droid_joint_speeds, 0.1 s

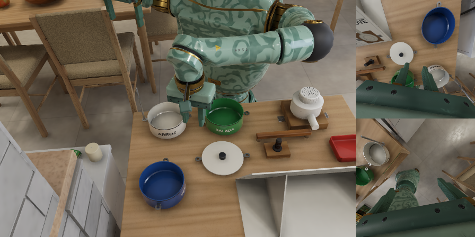R joints 139 53 -79 120 -106 145 -161, 345 -225 296, 0 0 -100, 0 -100 0, 110. L joints 128 27 -102 81 151 -115 101, 557 149 194, -1 0 -100, 18 -98 0, 34. Torso joints 237. Base. Camera 1017 457 788, -54 -42 -73, -53 84 -10

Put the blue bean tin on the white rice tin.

[0.00, 0.00, 0.00, 0.00, 0.00, 0.00, 0.00, 0.00, -0.38, -0.27, -0.06, -0.80, -0.30, 0.16, -0.13, 0.69, 0.000, 0.000, 0.000, 0.00]
